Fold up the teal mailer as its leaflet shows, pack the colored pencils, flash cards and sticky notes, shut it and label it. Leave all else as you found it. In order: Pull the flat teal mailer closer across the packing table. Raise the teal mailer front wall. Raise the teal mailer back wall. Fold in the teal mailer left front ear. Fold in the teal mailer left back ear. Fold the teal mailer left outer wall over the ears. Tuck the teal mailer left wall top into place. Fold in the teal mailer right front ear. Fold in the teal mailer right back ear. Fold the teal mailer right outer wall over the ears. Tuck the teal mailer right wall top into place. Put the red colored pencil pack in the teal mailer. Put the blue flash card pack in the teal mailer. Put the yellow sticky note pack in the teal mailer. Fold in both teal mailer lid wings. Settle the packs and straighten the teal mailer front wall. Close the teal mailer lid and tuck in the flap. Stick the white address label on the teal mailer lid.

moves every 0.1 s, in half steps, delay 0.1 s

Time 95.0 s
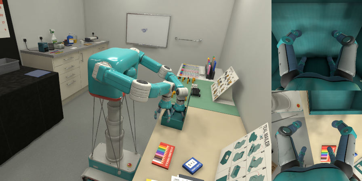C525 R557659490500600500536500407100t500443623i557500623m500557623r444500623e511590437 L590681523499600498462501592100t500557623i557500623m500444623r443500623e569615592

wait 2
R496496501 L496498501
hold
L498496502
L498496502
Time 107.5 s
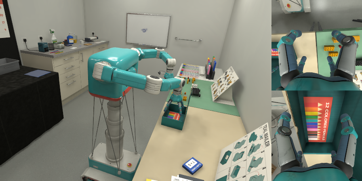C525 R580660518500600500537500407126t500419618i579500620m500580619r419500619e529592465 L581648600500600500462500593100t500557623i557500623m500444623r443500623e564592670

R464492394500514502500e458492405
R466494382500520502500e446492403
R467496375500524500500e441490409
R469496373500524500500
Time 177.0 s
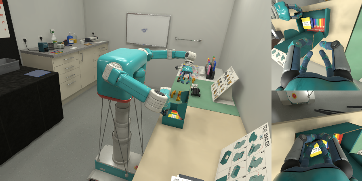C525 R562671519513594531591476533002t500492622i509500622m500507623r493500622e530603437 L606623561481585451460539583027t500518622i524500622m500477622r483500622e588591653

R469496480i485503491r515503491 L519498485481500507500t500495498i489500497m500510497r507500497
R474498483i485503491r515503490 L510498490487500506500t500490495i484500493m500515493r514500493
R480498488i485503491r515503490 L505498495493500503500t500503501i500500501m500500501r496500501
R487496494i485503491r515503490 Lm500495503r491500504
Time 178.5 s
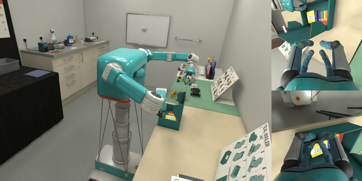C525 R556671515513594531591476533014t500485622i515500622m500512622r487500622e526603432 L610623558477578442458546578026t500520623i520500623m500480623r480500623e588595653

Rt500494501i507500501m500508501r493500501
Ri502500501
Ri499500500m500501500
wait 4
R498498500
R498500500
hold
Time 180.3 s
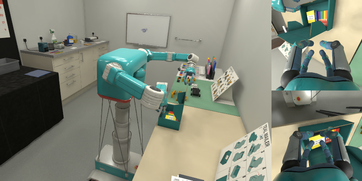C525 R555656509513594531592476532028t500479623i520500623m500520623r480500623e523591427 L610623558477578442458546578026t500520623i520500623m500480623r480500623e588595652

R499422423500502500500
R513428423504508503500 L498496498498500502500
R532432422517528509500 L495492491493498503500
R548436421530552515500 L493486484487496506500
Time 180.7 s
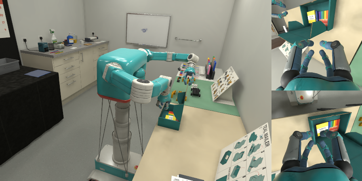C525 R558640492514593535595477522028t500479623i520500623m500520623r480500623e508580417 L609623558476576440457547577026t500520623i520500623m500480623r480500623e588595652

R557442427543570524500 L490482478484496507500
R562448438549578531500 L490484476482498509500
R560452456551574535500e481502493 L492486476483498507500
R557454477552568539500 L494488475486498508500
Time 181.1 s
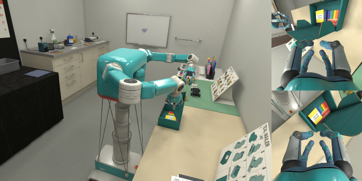C525 R571628479521580556593501464028t500479623i520500623m500520623r480500623e498580413 L607619552473567430452554569026t500520623i520500623m500480623r480500623e588599652

R555456510551564543500 L493488472489498506500
R553462536551560545500 L493490470489498506500
R547466547546550540500 L492492474489498504500
R535474543537536533500 L495494483493498503500
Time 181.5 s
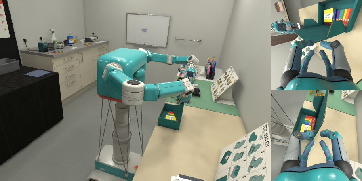C525 R583620484527563573562547437028t500479623i520500623m500520623r480500623e504583415 L606617546471559425449557564026t500520623i520500623m500480623r480500623e588602649

R518484525521520520500 L495494491496498501500
hold
L498498500500500500500
hold
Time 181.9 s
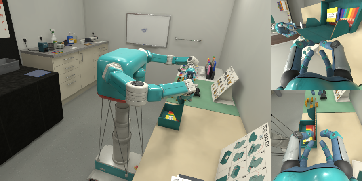C525 R586618488528558577552558437028t500479623i520500623m500520623r480500623e506583416 L606617545472558423448558563026t500520623i520500623m500480623r480500623e588602648

hold
hold
R504504521 L491502482
R511510541 L484506463
R514512549e533500518 L481510456e511502471
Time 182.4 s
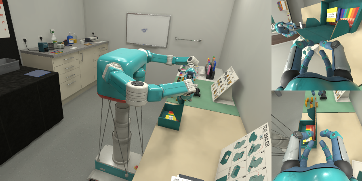C525 R587619491528558577552558437028t500479623i520500623m500520623r480500623e509584417 L605618542471558423448557563026t500520623i520500623m500480623r480500623e590603646

R512514547500498498500e531500518 L481512458498502498500e508504475
R502510533496492487500 L484510475496508487500
R495508517490484474500 L487508492490516474500
R484506509484470453500 L484506501484532453500
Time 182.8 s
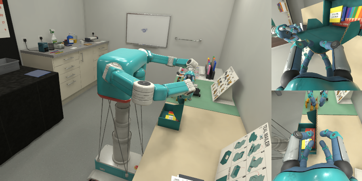C525 R589622499528558576558553438028t500479623i520500623m500520623r480500623e513585420 L602621535472558423454562564026t500520623i520500623m500480623r480500623e590605642

R478504508477458435500 L476506508479544433500
R468506509473456432500 L468506511477544431500
R461510514475460435500 L461508514479540435500
R459514513474462437500e476508488 L459514515481540436500e483514529
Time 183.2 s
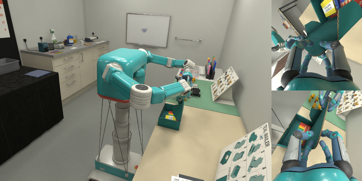C525 R584624501532557575589508456028t500479623i521500623m500520623r480500623e509590417 L596623536476557422507581557027t500520623i520500623m500479623r480500623e588609646

R461520514472458436500e478508488 L461520514481542432500
R468524511469456434500r499500501 L465526512482548430500m500501500
R474528510469454432500i498500500 L470528511482550428500
R481526507471452434500i499500500 L478526508484550428500m500503500
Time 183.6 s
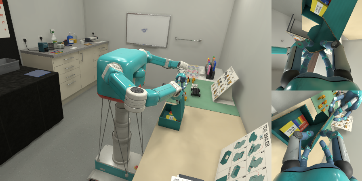C525 R576629504536557574589456490028t500479623i521500623m500520623r479500623e504593415 L589628539480557420563570534030t500521624i520500623m500478624r480500623e584614652

R487522504472454438500 L485526505485550432500
R494520501475460447500 L491522503488544441500m500504499
R496518501479466458500 L496514501490534454500t500497499m500504499
R495510503486480475500r502500499 L498504500493520472500
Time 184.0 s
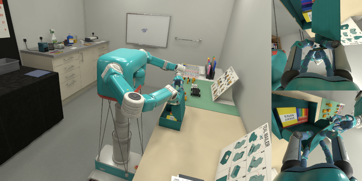C525 R574634504537556574564427523028t500479623i521500624m500520623r478500624e502598415 L586633541480557420592539505030t500522624i520500623m500478624r480500623e582617653

Rr504500499 L498498500t500497499m500503499
R499498504498498498500i497500499r505500498 Lm500500499
Ri497500499 L498498498m500499500r504500499
Rm500499500r505500498
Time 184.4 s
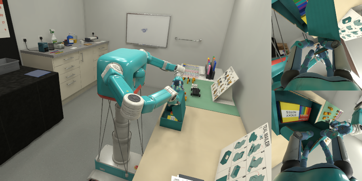C525 R574636504537557574553422533029t500479623i521500624m500521623r478500624e502600415 L586634541480556420596527495026t500521623i520500623m500481623r477500624e581618653

Ri497500499r505500499 Lt500497499r505500498
R499494504503504509500r505500499e506490501 L498494498503496507500r506500498
R504488503513518529500i497500498m500498500 L503488494509480530500m500499500
R510482500524534551500r505500499 L507482493515466553500r507500498
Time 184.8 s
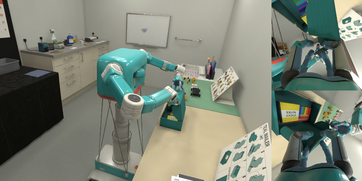C525 R574635504537557574558424530029t500479623i521500623m500521623r479500623e503598415 L586634541480556420595532499027t500521623i520500623m500480623r477500623e581618653

R514478498529544566500 L512478492521456567500
R517476497528546572500r499500500e517472505 L516476493524452573500t500499500r507500498e519472485
R519474495527544570500i498500500m500496499r497500501e517470505 L519476493522454573500t500501501r508500498e518472487
R520474491526542563500e513476504 L523474498521458567500t500502501
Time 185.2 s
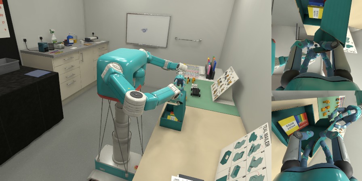C525 R577630504533557575591459492029t500479623i519500622m500521624r482500622e506593416 L589629539477557421563570533025t500518622i520500623m500480623r479500623e585613650

R517474487521534552500i499500500m500499499e510478504 L522476502519464556500
R509474481516526539500i501500501m500501500e496484497 L521476510515472543500
R493480472508514522500i502500501e481492491 L515482531508484524500
R478484462505506509500e466492484 L510484548503494509500r501500500
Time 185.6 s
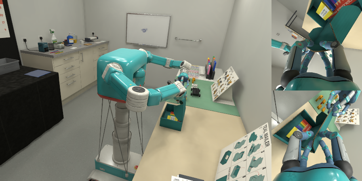C525 R580625500530558576594495466027t500479623i519500623m500519623r480500623e505589415 L594624540474558423524582553027t500520623i520500623m500479623r484500622e586608650

R472488452 L505484552r498500501
R477492443503504505500 L514474537507504493500r497500501
R499506433509512518500 L538456505525518472500r496500501
R527520426517520529500 L552444479541532452500
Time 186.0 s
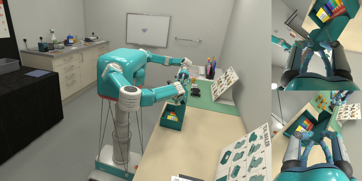C525 R575624489530557576592502462027t500479623i520500623m500520623r480500623e496589412 L597621549474563426527578557027t500520623i520500623m500479623r483500623e587602652

R549530429522526536500 L544452469550542448500
R558540445523528541500 L520468465553544450500
R564552472522526538500 L489482445550544458500
R568564494519522534500e561544535 L467490421544540467500
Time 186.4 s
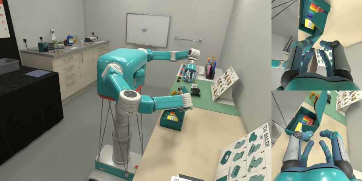C525 R586632475530552580579534448027t500479623i520500623m500520623r480500623e503597415 L605613542486591462569537563027t500520623i520500623m500479623r480500623e596585626

R572576506517520531500e565546544 L454494403541536475500
R569576514516518527500e566560554 L450496400538532480500
R558566516512516522500e556558554 L454496415531526485500
R542548513509512518500 L465496435520520489500
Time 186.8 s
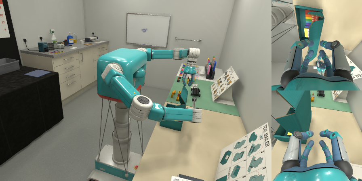C525 R602648476530548583560558445027t500479623i520500623m500520623r480500623e517609426 L595613523498600493588505547027t500520623i520500623m500479623r480500623e593575594

R519522507505506509500 L481498470509510495500
R505504505 L493498493
hold
hold
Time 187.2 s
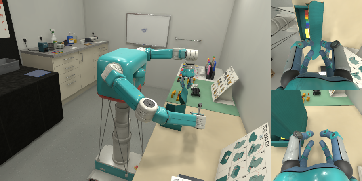C525 R606653478530547583555563445027t500479623i520500623m500520623r480500623e520611429 L592613517501600500591499542027t500520623i520500623m500479623r480500623e590574588

R505506517t500495500i506500500m500506500r494500500 L498500500t500506500i506500500m500495500r494500500
R512514539t500486500i515500500m500515500r485500500 L496506499t500514500i514500500m500486500r486500500
R515520555t500479500i522500500m500522500r478500500 L496510499t500522500i522500500m500479500r478500500
R518524562500502500500t500474500i527500500m500527500r473500500 L494510497500502500500t500526500i527500500m500474500r473500500
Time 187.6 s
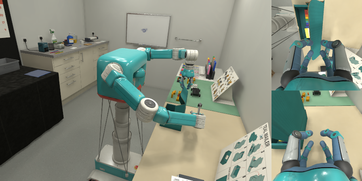C525 R607655482530547583555563445037t500474623i524500623m500524623r475500623e521613431 L592614516501600500591499542036t500525623i524500623m500475623r476500623e590574588

R517526564t500473500i529500500m500529500r472500500 L492510497t500527500i529500500m500472500r471500500
R518526562t500479500i523500500m500523500r477500500 L494510499t500527500i529500500m500471500r471500500
R515522553m500514499r486500499 L496508499t500521500i525500499m500474499r475500499
R509514540r493500499 L496506499m500483499
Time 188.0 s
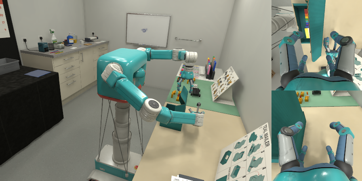C525 R612661495531547583554563444099t500443624i555500624m500555624r445500624e527617439 L591616516501600500591499541100t500558624i556500624m500444624r444500624e591576587

R504506521e508498512 Lt500508499i508500499r492500499
Re504492503 L496500499
hold
hold
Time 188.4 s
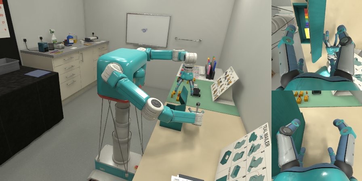C525 R614664501531547583554563444109t500439624i561500624m500561623r439500623e529618443 L591618515501600500591499541126t500572623i572500623m500427623r428500623e591577587

R496500510 L498520502
R494504521 L498544502500502500500
R493506529500502500500 L498556500e504528503
R493504531 L496554499e502526500
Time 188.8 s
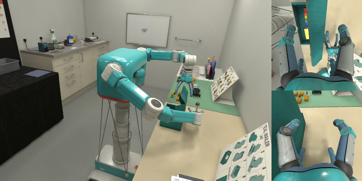C525 R613665504531547583554563444110t500439624i561500624m500561623r438500623e529619443 L591625515500600500591500540126t500573623i573500623m500427623r427500623e591581588

R491504527 L489538502e503520507
R492502523 L483522507
R496502511 L472510511
R499496504 L459504513
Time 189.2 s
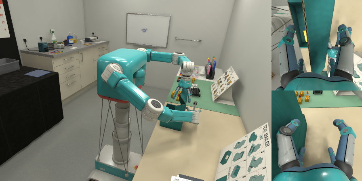C525 R612666509532547582554563444110t500439624i561500624m500561623r438500623e529620444 L588633516500600500591500540126t500573623i573500623m500427623r427500623e592584589

L450506518
L446510521
R498498500 L444516521
L442520520502500502500t500499500
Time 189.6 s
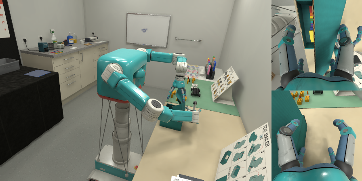C525 R612666509532547582554563444110t500439624i561500624m500561623r438500623e529620444 L578635520501600500591499541126t500574623i573500623m500427623r426500623e593586591

L448524519503500509500
L459526515505500515500
L474528510509500520500t500498501r502500501
L485528505508500522500
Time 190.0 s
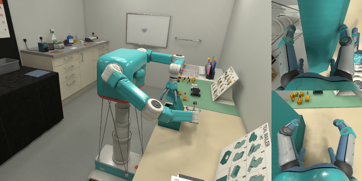C525 R612666509532547582554563444110t500439624i561500624m500561623r438500623e529620444 L568640524494600503591505541126t500574622i573500623m500427623r426500623e593591592

L495526503505500515500t500498501
L502522500502500502500r503500501
L504518499497500491500t500498501
L509518497495500485500
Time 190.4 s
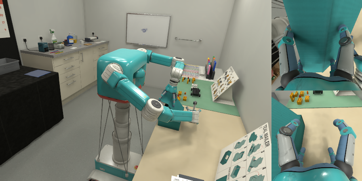C525 R612666509532547582554563444110t500439624i561500624m500561623r438500623e529620444 L567645524487599505591510541126t500573623i574500622m500425622r426500623e592595592

L511516498493500483500
L511512498495500485500i498500501m500503501r504500502
L513512496496500487500
L517512495496500489500t500497501m500504502r504500502
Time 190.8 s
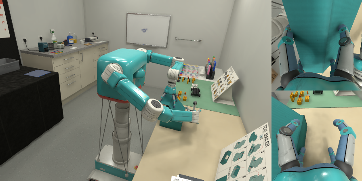C525 R612666509532547582554563444110t500439624i561500624m500561623r439500623e529620444 L569648524499600500592500540126t500573623i574500622m500426622r426500623e593594592

L519514495497500491500i497500502r505500502
L521518494499500496500
L523520494500500498500i496500502m500505502
L525520494i495500502r507500503
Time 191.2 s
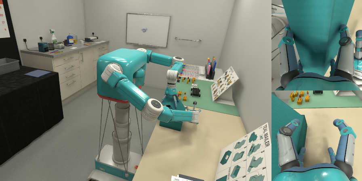C525 R612666509532547582554563444110t500439624i561500624m500561623r439500623e529620444 L572651522506600498592496540126t500574622i576500622m500425622r425500622e592595592

L528520493503498507500t500495502i494500502m500505502
L528518493504498513500i494500502m500505502r509500503
Rr498500499 L528518493505500515500i495500502r509500503
L526518492507500517500t500494502r509500503
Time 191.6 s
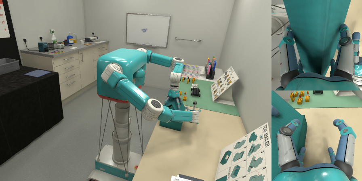C525 R612666509532547582554563444110t500439624i561500624m500561623r439500623e529620444 L577654520502600499591499541126t500574623i572500623m500427623r426500622e592597591

L517512497r508500503
hold
Lt500496502r507500503
Li498500501
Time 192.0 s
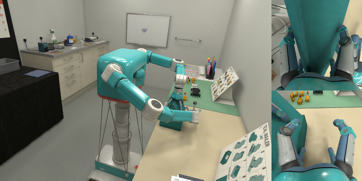C525 R612666509532547582554563444110t500438624i561500624m500561623r439500623e529620444 L580655519496600501591503541126t500572623i571500624m500428623r428500623e591598590

L500500502t500497502
Rr497500499 L493490505498502498500
L486480508497502493500t500497501i498500501e503484505
Rr499500500 L484468507497502493500m500502501e504474503
Rr501500500 L485462505499502496500r504500502
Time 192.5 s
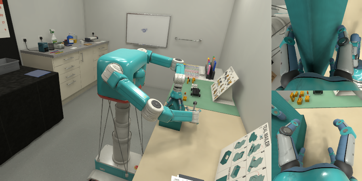C525 R612666509532547582554563444110t500438624i561500624m500561623r437500622e529620444 L578653520500600500592500540126t500570624i572500624m500429624r430500624e592595592

Rr501500501 L489462504500500500500t500500499i499500500m500501501r503500501
L493458503501500504500r502500501
L498456502504500511500t500502499m500501500r501500500
Rr501500500 L502458498506500513500t500503499i501500499m500501500r499500499
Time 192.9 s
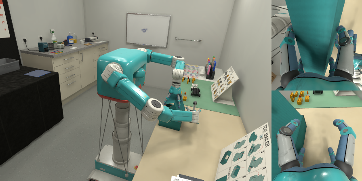C525 R612667509532547582554563444110t500438624i561500624m500561623r437500623e529620444 L576645521498600501592501539126t500570624i571500624m500428624r432500625e593591592

L505458497505500515500i502500500r497500499
L507456497506500513500i502500499m500499499r496500498
L509452497502500502500m500498499
L509448495495500491500r498500499
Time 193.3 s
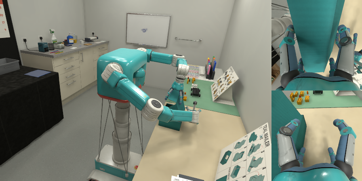C525 R612667509532547582554563444110t500438624i561500624m500561623r438500623e529620444 L578635520489599505592509539126t500572623i572500623m500429624r429500624e592587590

L511450496493500484500
L511456496493500481500
L505474497
hold
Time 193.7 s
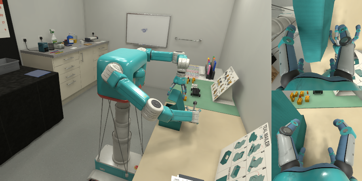C525 R612666509532547582554563444110t500438624i561500624m500561623r438500623e529620444 L581626519500600500592500539126t500573623i572500623m500428623r428500623e592581590

hold
L498498502
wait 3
L498498502
hold
hold
R496496501 L498498502t500495500i495500500m500504500r504500500
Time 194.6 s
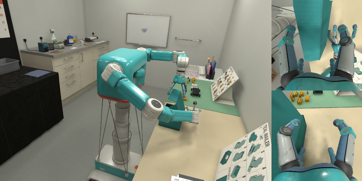C525 R612666509532547582554563444110t500438624i561500624m500561623r438500623e529620444 L580626519500600500592500539126t500573623i572500623m500428623r427500623e592581590

L497498504t500487500i487500500m500512500r512500500
R494498501498502500500 L497496504m500512500r512500500
R491498503 L497496504498502498500t500490500i489500500m500511500r511500500
R491496503500502500500 L500500502t500494500i490500500m500511500r511500500
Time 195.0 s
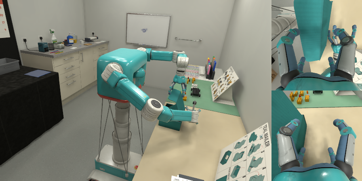C525 R611666509532548582553562443110t500438624i561500624m500561623r438500623e529619443 L580626520501600500592500538106t500560623i560500623m500440623r440500624e592581591

L502506500500500500500t500495500i495500500m500504500r504500500
R496498501500502500500 L504514499t500495500i495500500m500504500r504500500
L504520499t500498500i499500500m500500499r500500499
L494528501t500497501i485500500m500515500r515500500
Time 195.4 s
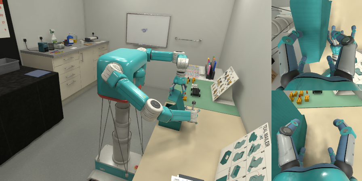C525 R610666510534547581552562442110t500438624i561500624m500561623r439500623e528619442 L581629520500600500592500539094t500554623i553500623m500446623r446500623e593583591

Rr499500500 L481538507t500501500i498500500m500502500r502500500
L465546514t500495500i491500500m500509500r509500500
L452550520t500498500i505500500m500496500r496500500
L456546517500500498500t500499500m500496500e501524506
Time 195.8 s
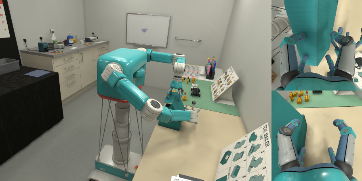C525 R610667510533548581552562442110t500438624i561500624m500561623r439500623e528619442 L575639522500600500592500539085t500551624i546500623m500452623r453500624e593589593

L467538513499500496500i506500500m500494500e500518502
Rr499500500 L476532508497500493500e500514502
L485528505497500491500
L491522503495500491500
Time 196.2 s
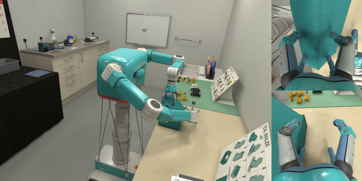C525 R610667510533548581552562442110t500438624i561500624m500561623r438500623e528619442 L570647524505600498592496539092t500552624i552500623m500447623r449500624e593592593

Rr499500500 L496516501495500491500
L502514500497500493500i499500500
L506516499499500496500m500501500
L509514497m500502500
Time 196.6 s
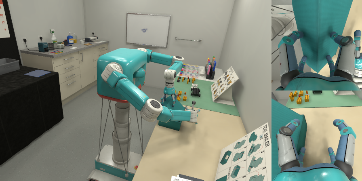C525 R610667510534548581552562442110t500438624i561500624m500561623r438500623e528619442 L570651524509599496592493539092t500552624i552500623m500446623r449500624e593593593

L511512496500500500500
hold
Lm500503500
Li498500500
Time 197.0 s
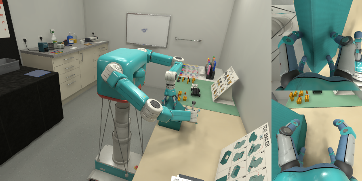C525 R610667510533548581552562442110t500438624i561500624m500561623r438500623e528619442 L572653523509600496592493539092t500552624i553500623m500447623r449500624e593594593

Rr498500499
Lm500503500
L502506500499502496500m500504500r499500500
L504512499497502493500i497500500r499500499
L506516499498500489500
L504518501496500487500
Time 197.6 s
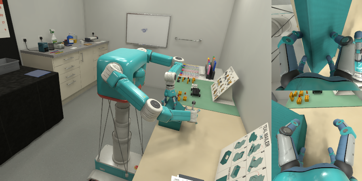C525 R610666510534547581553562442110t500438624i561500624m500561623r439500623e528619442 L572655523513599495592490538091t500552624i552500623m500448623r448500623e593595593

L500524502493500483500m500504500
L497528504492500478500
L495526503492500478500r501500500
L493520503493500484500
